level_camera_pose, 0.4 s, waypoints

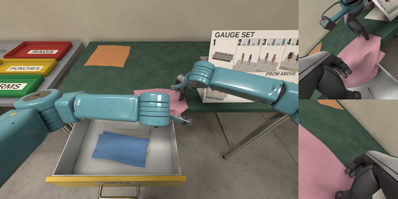R 146 448 431, 0 100 0, -4 0 100, 46, tips 15 16 124, 21 77 125, 4 77 125. L 25 417 273, 0 100 0, 1 0 -100, 46, tips 15 -17 124, 21 -77 125, 4 -77 125. Base. Head 0 49. Camera 1313, 0 75 66, 100 0 0
R536612358500600500496500600046t500500500i500500500m500500500 L506604318500600500501500400046t500500500i500500500m500500500 B500500500 E500500

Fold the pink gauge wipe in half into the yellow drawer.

R536613358499600501494499600046t500501500i500501500m500502501 L503604320500600500501500400046
